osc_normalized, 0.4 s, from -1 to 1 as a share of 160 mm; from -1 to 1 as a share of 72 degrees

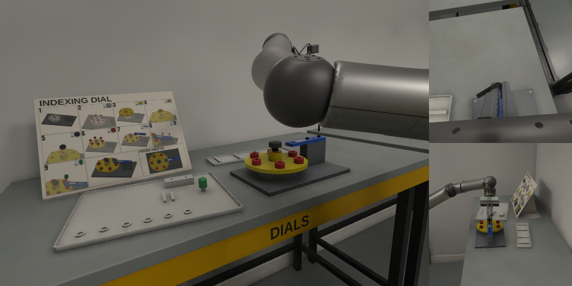R -21 -511 192, -66 6 -75, 9 100 1, 4. Camera 587 10 260, -42 -88 -22, -89 44 -6

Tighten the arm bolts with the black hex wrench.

[-0.004, -0.002, -0.032, 0.000, 0.000, 0.000, 1.00]
